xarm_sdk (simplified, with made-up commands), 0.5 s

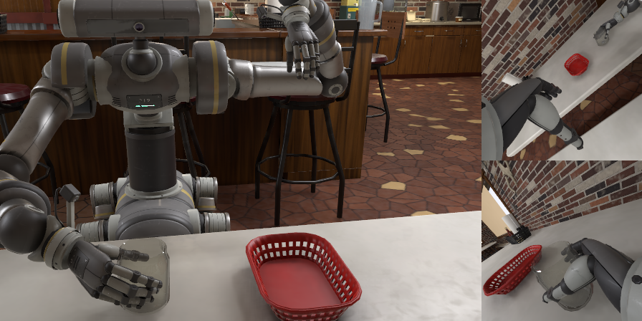R 899 8 801, -20 90 -39, 98 22 0, 71, tips 12 -3 105, 17 86 105, 3 77 106, -11 79 103, -24 79 90. L 480 356 1036, 0 0 -100, -100 0 0, 81, tips 13 10 103, 18 -89 104, 3 -89 105, -11 -90 102, -24 -88 86. Camera 1521 44 1191, -93 16 -33, 17 99 0
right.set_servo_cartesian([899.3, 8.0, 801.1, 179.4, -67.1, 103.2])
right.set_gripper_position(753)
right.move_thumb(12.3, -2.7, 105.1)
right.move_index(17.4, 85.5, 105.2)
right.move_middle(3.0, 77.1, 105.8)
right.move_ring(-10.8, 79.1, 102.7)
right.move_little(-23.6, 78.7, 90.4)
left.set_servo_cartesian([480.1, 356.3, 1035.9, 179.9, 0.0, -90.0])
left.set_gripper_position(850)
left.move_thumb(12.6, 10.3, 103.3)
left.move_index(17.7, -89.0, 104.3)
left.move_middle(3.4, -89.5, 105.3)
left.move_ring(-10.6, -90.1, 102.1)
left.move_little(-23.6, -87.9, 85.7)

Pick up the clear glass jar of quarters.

right.set_servo_cartesian([898.5, 18.4, 853.6, 179.4, -67.1, 103.2])
right.set_gripper_position(594)
right.move_thumb(13.4, 36.5, 103.2)
right.move_index(17.4, 63.4, 108.3)
right.move_middle(4.2, 59.3, 102.6)
right.move_ring(-10.5, 74.1, 102.7)
right.move_little(-23.6, 75.4, 91.9)
left.set_servo_cartesian([479.7, 356.3, 1036.2, 180.0, 0.0, -90.0])
